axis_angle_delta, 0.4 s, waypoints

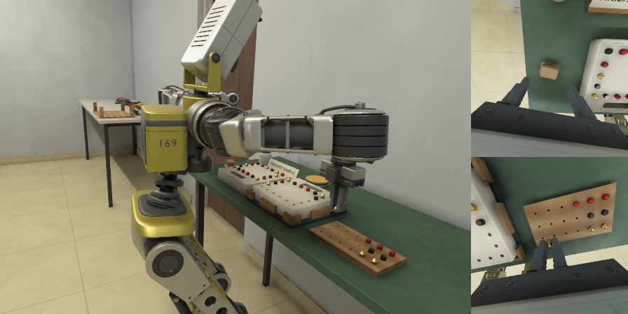R 360 -258 91, -1 0 -100, 19 -98 0, 12. L 303 436 109, 0 0 -100, 0 -100 0, 76. Base. Camera -187 -879 429, 35 90 -27, 93 -35 5

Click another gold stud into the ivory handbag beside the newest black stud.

right position: 0.5 9.1 0.0; rotation: 0.99 0.02 -0.17 0.3; gripper: 0.0
left position: 0.0 0.0 0.0; rotation: -0.98 0.12 -0.15 0.1
base: 0.0 0.0 0.0
